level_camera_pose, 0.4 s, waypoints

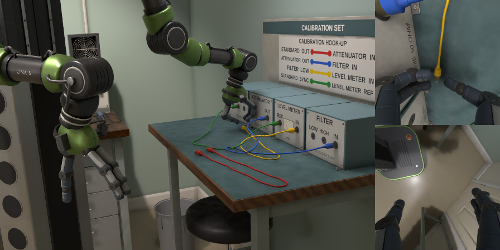R -207 329 805, 20 97 -10, 87 -23 -44, 126, tips 0 -75 146, 12 74 147, -12 74 147. L 187 386 1568, 26 96 11, -95 28 -17, 20, tips 0 19 128, 12 -18 130, -12 -17 130. Base. Camera 1257, -1 24 97, 100 5 0
R448582451520597490587477456126t500500500i500500500m500500500 L547597642526596511405528483020t500500500i500500500m500500500 B500500500

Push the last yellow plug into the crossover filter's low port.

L548605642527596511406528484000t500488494i500511496m500510496
